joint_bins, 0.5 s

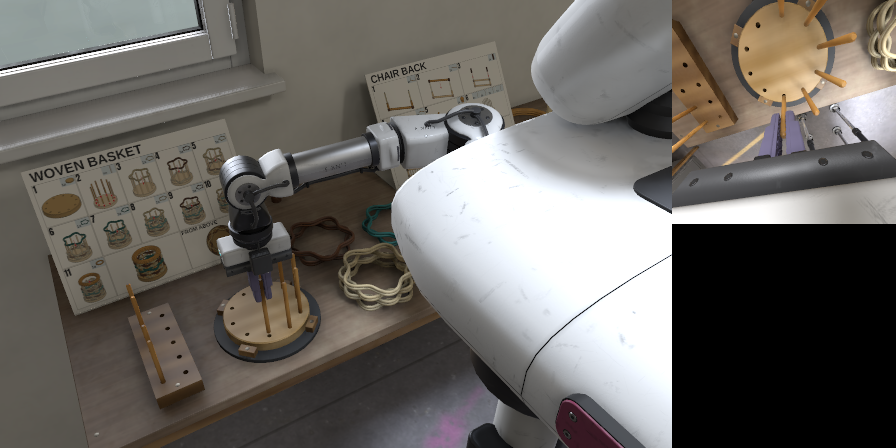R joints 33 101 -89 113 -79 86 -95, 654 186 140, 0 0 -100, -10 -100 0, 7. Torso joints 610. Base. Camera -59 389 813, 72 -36 -59, -47 -88 -5

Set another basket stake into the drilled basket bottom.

127 122 119 129 119 122 129 0 128 128 128 128
